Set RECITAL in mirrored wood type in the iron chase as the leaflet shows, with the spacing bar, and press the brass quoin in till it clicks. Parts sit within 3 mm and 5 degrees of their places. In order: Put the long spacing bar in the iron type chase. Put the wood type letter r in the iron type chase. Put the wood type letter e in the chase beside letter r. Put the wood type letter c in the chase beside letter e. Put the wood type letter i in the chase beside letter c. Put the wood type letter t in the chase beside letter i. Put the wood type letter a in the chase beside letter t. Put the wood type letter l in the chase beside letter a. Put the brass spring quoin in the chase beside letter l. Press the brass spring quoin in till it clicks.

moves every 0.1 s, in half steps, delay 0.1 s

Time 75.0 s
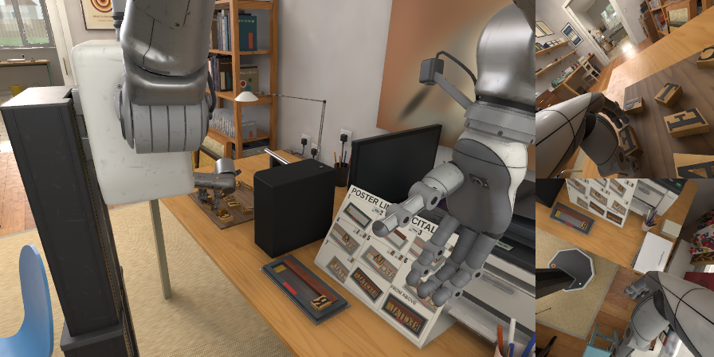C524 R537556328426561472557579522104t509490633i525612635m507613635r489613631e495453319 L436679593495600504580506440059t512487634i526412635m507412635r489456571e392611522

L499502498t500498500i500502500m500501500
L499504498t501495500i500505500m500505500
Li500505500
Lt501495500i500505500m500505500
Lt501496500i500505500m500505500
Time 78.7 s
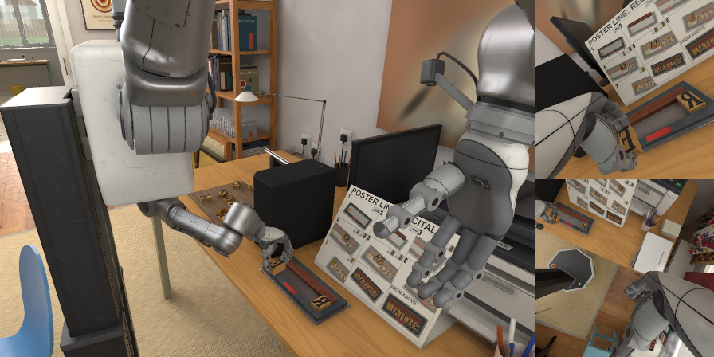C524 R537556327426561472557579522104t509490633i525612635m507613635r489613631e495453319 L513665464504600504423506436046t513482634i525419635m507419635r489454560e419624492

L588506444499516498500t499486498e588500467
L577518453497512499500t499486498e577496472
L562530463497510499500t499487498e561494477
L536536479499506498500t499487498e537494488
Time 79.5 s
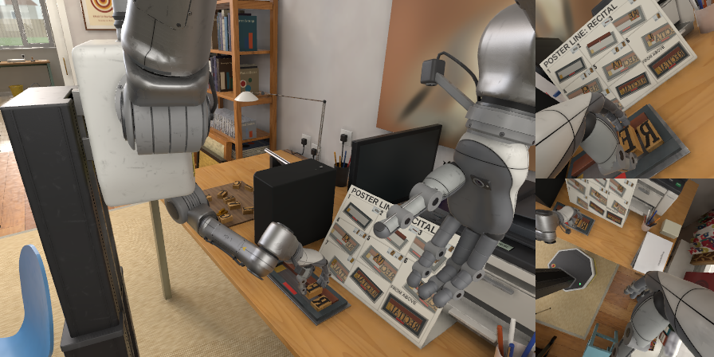C524 R537556328426561472557579522104t509490633i525612635m507613635r489613631e494453319 L534673450505600504416506446046t513482634i525419635m507419635r489454560e437623485

Lt499487498
Lt499487498
Lt499486498
Lt499486498
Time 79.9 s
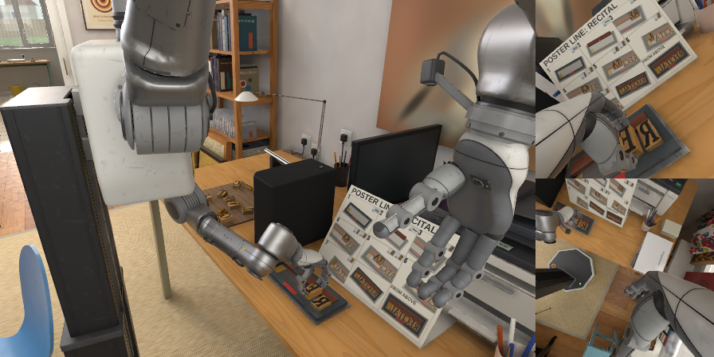C524 R537556327426561472557579522104t509490633i525612635m507613635r489613631e494453319 L534673450505600504416506446046t513482634i525419635m507419635r489454560e437623485

Lt499487498
Lt499487498
Lt499487498
Lt499486498
Lt499486498
Lt498487498
Lt498487498
Lt498487498
Lt498486498
L499504503t498486498
L499512503t498487498i500506499
L499514503500498500500t498487498
L500512500t498487498
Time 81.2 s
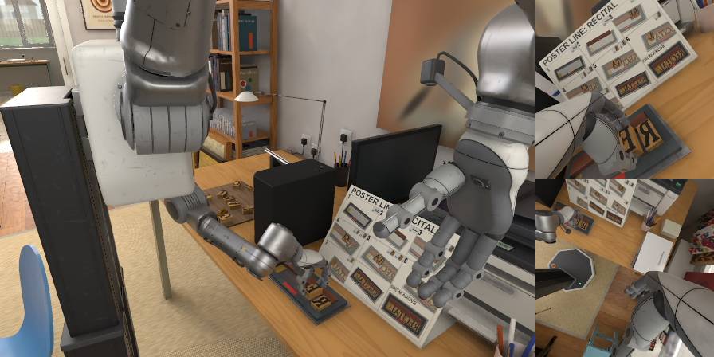C524 R537556327426561472557579522104t509490633i525612635m507613635r489613631e494453319 L534675450505600504416506446046t513482634i526419635m507419635r489454560e437623485

L501508502t498487498
L501508502t498487498m500506498
L501508502t498487498
L500508500t498486498
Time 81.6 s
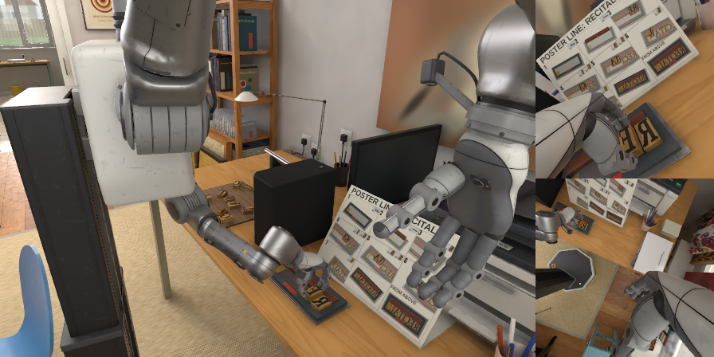C524 R537556327426561472557579522104t509490633i525612635m507613635r489613631e494453319 L535677450505600504417506445046t513482634i526419635m507419635r489454560e438623484

L499508498t498487498
L500508496t498486498m500505499
L501506494t498486498
Lt498486498
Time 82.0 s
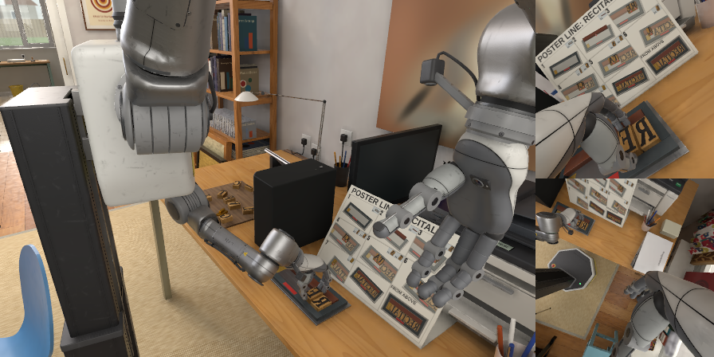C524 R537556328426561472557579522104t509490633i525612635m507613635r489613631e494453319 L535678450505600504417506445046t513482634i526420635m507419635r489454560e438623484

Lt498486498
Lt498486498
Lt498486498
L498502501t499493499i500503500m500503499
L498504501t500501500i500501500m500501500
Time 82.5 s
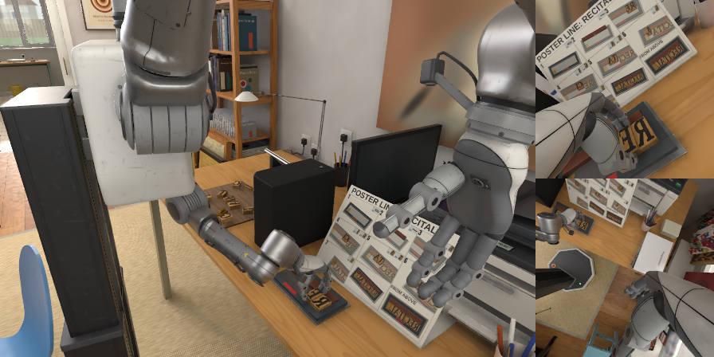C524 R537556328426561472557579522104t509490633i525612635m507613635r489613631e494453319 L535678449505600504417506445046t513482634i526419635m507419635r489454560e439623484

Li500499500m500499500
hold
Lt500500499i500499500m500499500
Lt500501500i500499500m500499500
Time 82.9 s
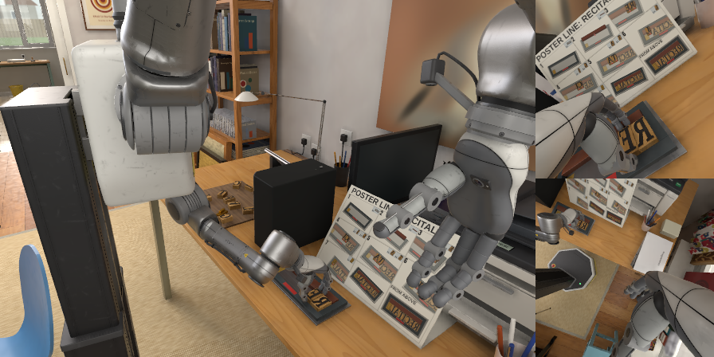C524 R537556327426561472557579522104t509490633i525612635m507613635r489613631e494453319 L535679449505600504417506445049t513484634i526418635m507418635r489454560e439623484

Lt499505500i500495500m500495500r500500501
Lt499504500i500494500m500494500r500502505
L498490501t500502500r500501506
L498472501r500501506
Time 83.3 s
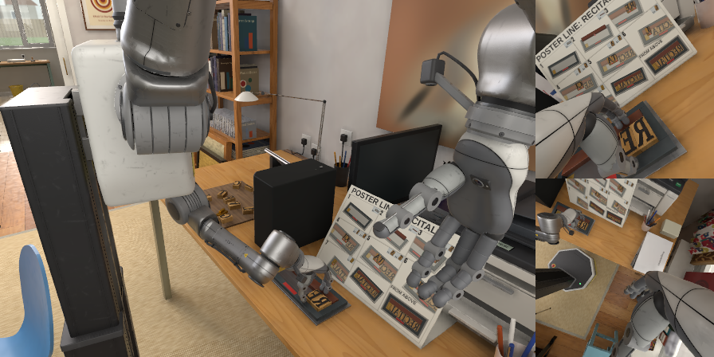C524 R537556327426561472557579522104t509490633i525612635m507613635r489613631e494453319 L535678449505600504417506445059t512488634i526412635m507412635r489455564e439623484

L487452506500496500500t500499500r500501506
L472438516500492500500e482504505
L447444529500484500500m499500500r500501503e463506509
L424464544500476500500
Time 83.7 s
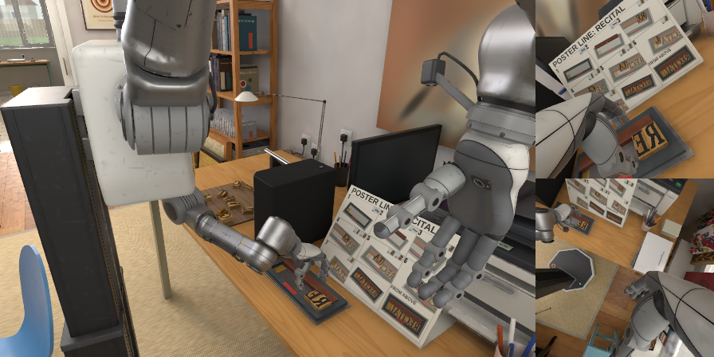C524 R537556327426561472557579522104t509490633i525612635m507613635r489613631e494453319 L530666453505600503420506440059t512487634i526412635m507411635r489456570e433624485

L410480555501472502500
L404488561501472502500
L403490564501474502500e418498517
L404492566503474501500e419494521
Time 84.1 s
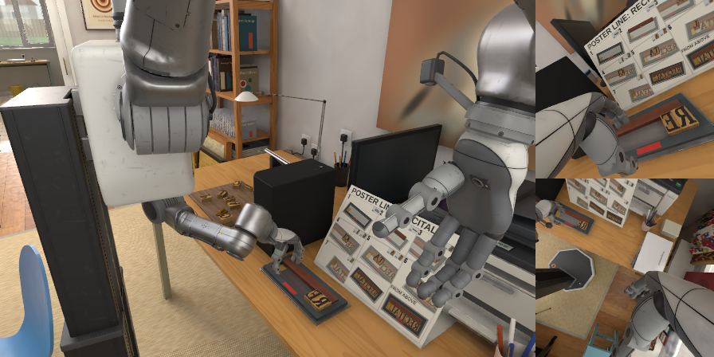C524 R537556327426561472557579522104t509490633i525612635m507613635r489613631e494453319 L510662465504600504433506426059t512487634i526412635m506411635r489457571e415625488

L408492568503476501500e420490523
L411492573501478502500e419486526
L413492579501480502500e420480530
L418492583501482502500e421476536
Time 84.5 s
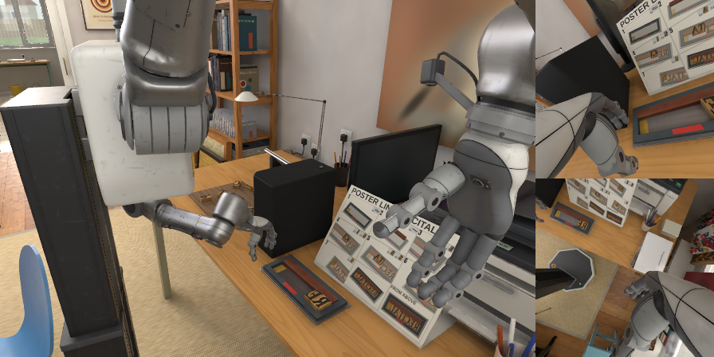C524 R537556327426561472557579522104t509490633i525612635m507613635r489613631e495453319 L492659480503600504446506416059t512487634i526412635m506411635r489457571e397621494

L424494589503484501500e425470543
L430494592503488501500e430466547
L437496595500488500500e435462551
L444496598500490500500e441460552
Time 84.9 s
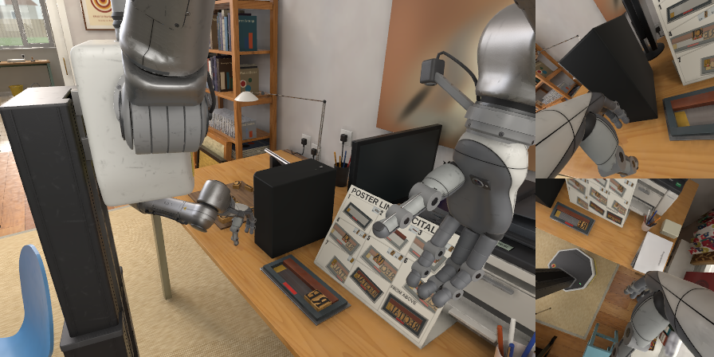C524 R537556328426561472557579522104t509490633i525612635m507613635r489613631e495453319 L479657497503600505454506411059t512487634i526412635m506411635r489457571e385616501

L449496602503490501500e447456555
L455498605503492501500e453452556
L460500608500492500500e458450557
L466502610500492500500e464450559
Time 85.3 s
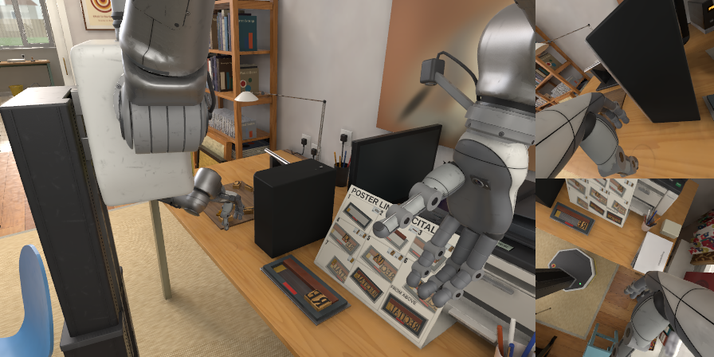C524 R537556328426561472557579522104t509490633i525612635m507613635r489613631e495453319 L468657522502600505461505408059t512487634i526412635m506411635r489457571e371604516

L470502609502494499500e472450556
L475502609502494499500e477452553
L478504611502494499500e483454551
L481506612503494501500e492456550
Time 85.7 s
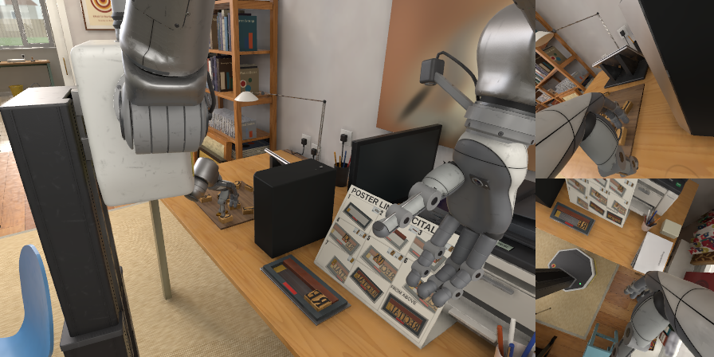C524 R537556328426561472557579522104t509490633i525612635m507613635r489613631e495453319 L463657545502600505465505407059t512487634i526412635m506411635r489457571e366593528

L484506612503494501500e497458547
L488506612e500462545
L491506612502496499500e506466543
L493506611502494499500e511470540
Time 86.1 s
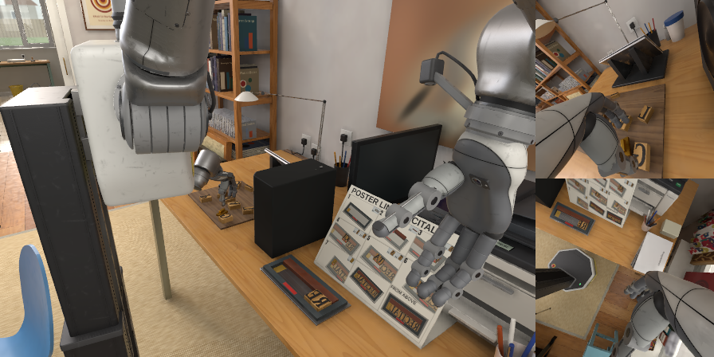C524 R537556328426561472557579522104t509490633i525612635m507613635r489613631e495453319 L461658567502600505467505406059t512487634i526412635m506411635r489457571e366587535

L493506611502494499500e518472539
L496508612502494499500e522476538
L500510612502494499500e528482537
L500510612e533486536
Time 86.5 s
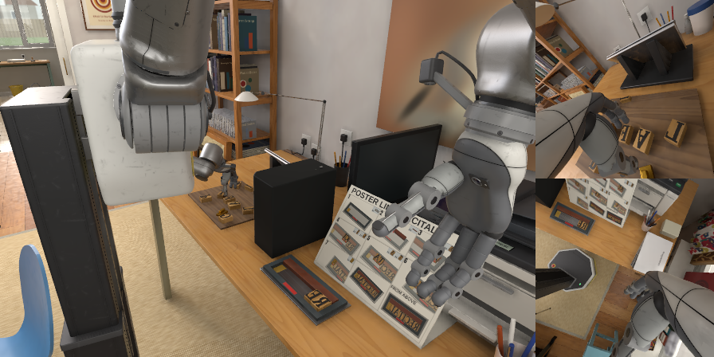C524 R537556328426561472557579522104t509490633i525612635m507613635r489613631e495453319 L460660591502600505472506404059t512487634i526412635m506411635r489457571e370582544

L502510610503496501500e539490535
L503510609502494499500e545494533
L505512608500494500500e551496532
L504512611503494501500e556498533
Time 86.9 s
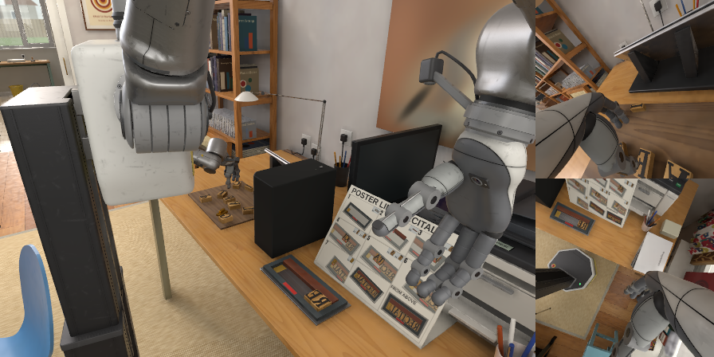C524 R537556328426561472557579522104t509490633i525612635m507613635r489613631e495453319 L461662618502600505476505403059t512487634i526412635m506411635r489457571e381580553

L503512609503496501500
L506514606502496499500
L505520597502494499500
L503532583
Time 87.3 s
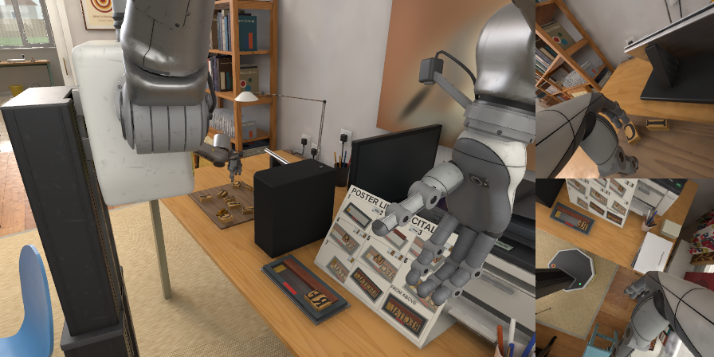C524 R537556328426561472557579522104t509490633i525612635m507613635r489613631e494453319 L462664639502600505479505402059t512487634i526412635m506411635r489457571e392580558

L503536560
L502536529504498502500
L500530507
L499518498
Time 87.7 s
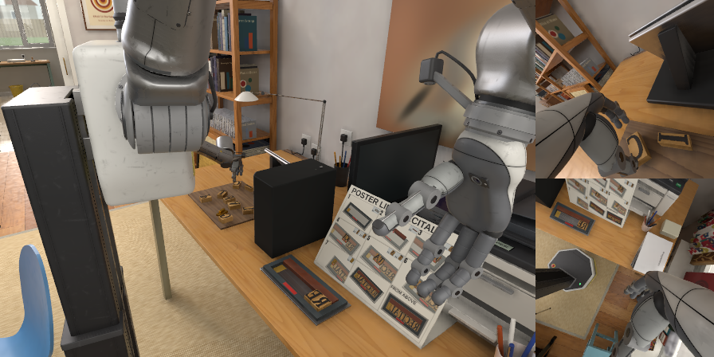C524 R537556328426561472557579522104t509490633i525612635m507613635r489613631e494453319 L463672650501600506481506402059t512487634i526412635m506411635r489457571e409585558

L499506498
L501502497500500500500
hold
hold
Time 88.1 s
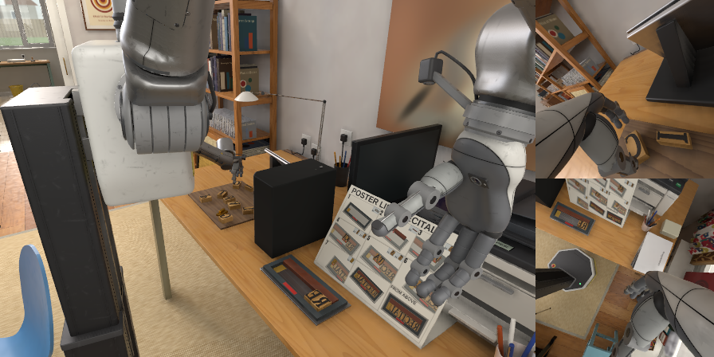C524 R536556328426561472557579522104t509490633i525612635m507613635r489613631e494453319 L463672650501600506481506402059t512487634i526412635m506411635r489457571e410586558

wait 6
L499500498
hold
L499500498
hold
L499508498
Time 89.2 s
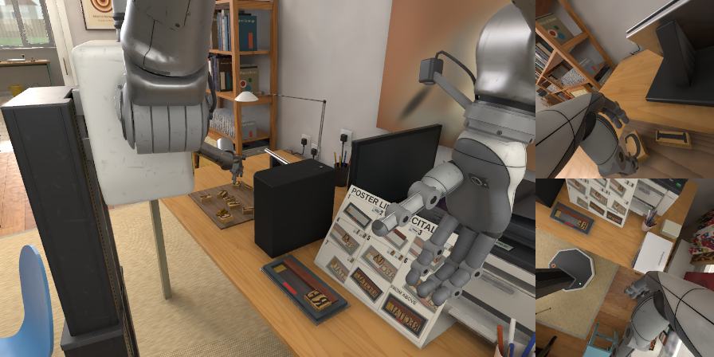C524 R537556328426561472557579522104t509490633i525612635m507613635r489613631e494453319 L463673650501600506481506402059t512487634i526412635m506411635r489457571e410586558

L498520497
L498528497
L501528497500502500500
L501520497
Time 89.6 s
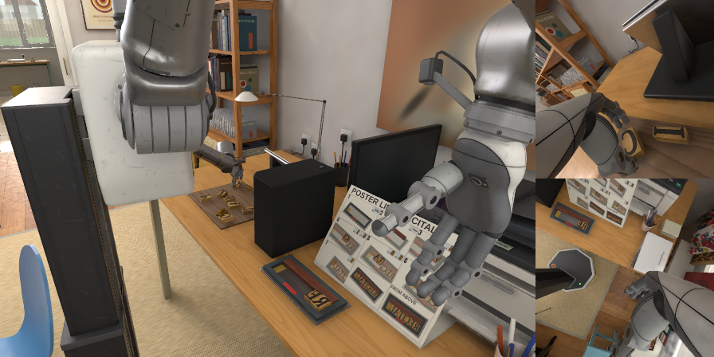C524 R537556328426561472557579522104t509490633i525612635m507613635r489613631e494453319 L463677650501600506480506402059t512487634i526412635m506411635r489457571e412588557

L499510498
L497502499
hold
hold
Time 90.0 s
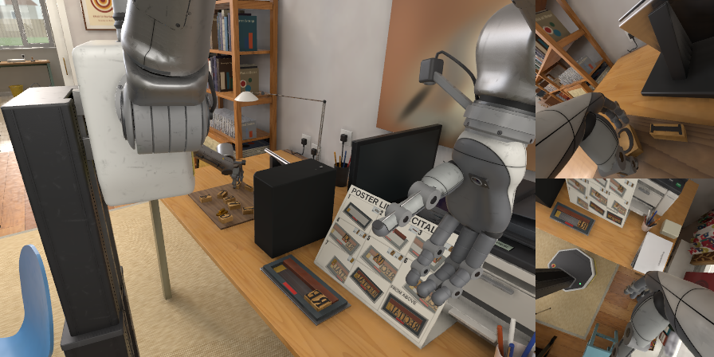C524 R537556328426561472557579522104t509490633i525612635m507613635r489613631e494453319 L463679649501600506480506402059t512487634i526412635m506411635r489457571e415589556

L500502500t501496500i500504500m500503500
L500504500t501495500i500505500m500505500
Lt501495500i500505500
Lt501496500i500505500m500505500
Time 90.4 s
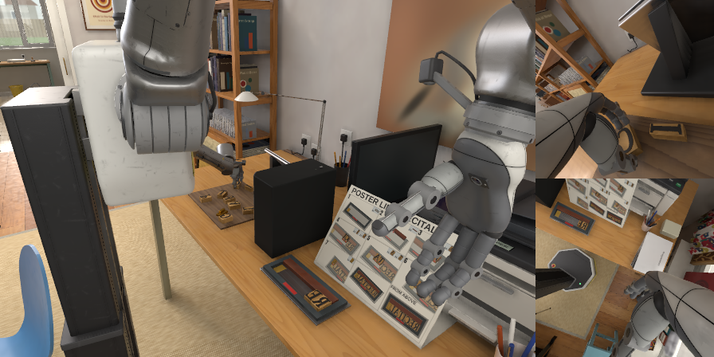C524 R537556328426561472557579522104t509490633i525612635m507613635r489613631e494453319 L463679649501600506480506402049t513482634i526417635m506416635r489457571e415589556

Lt501496500i499505500m500505500
L497496499t500501500i499500500m500505500
L497480499t500497500i499501500m500501500
L498462497t501491499i500503499m500502499r500500498
L497448481t501485498i500506499m500504498r500500497
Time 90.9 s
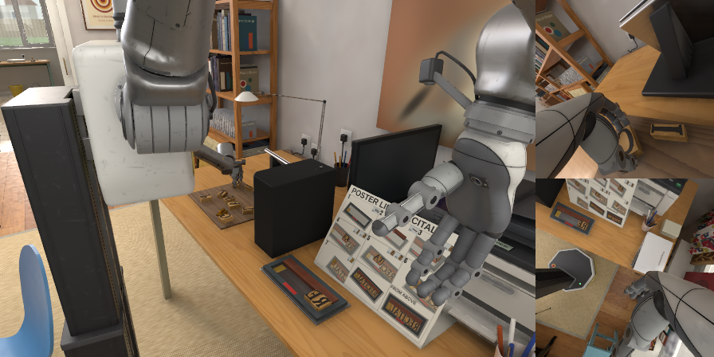C524 R537556328426561472557579522104t509490633i525612635m507613635r489613631e494453319 L463676650501600506480506402048t513483634i525418635m506418636r489457571e411587557

L497442462t501487498r500500497e418458512
L493456433500502500500t501487498i499507499m500506498r500500497e413464501
L490474409500504500500t501487498r500500497e414476488
L490490395499506498500t501487498r500500497
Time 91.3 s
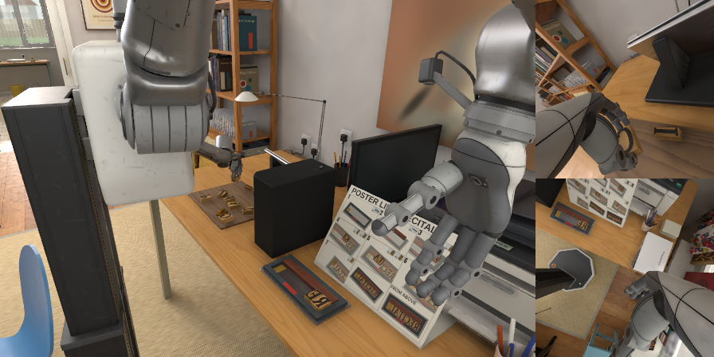C524 R536556328426561472557579522104t509490633i525612635m507613635r489613631e494453319 L462666642501600507479507402046t513481634i526418635m507418635r489457567e397582558

L491498392t501487498m500506499r500499497
L490502388497504499500t501487498r500499497
L490502388497506499500t501487498r500499497e443498470
L489502386498506501500t501487498e448498471
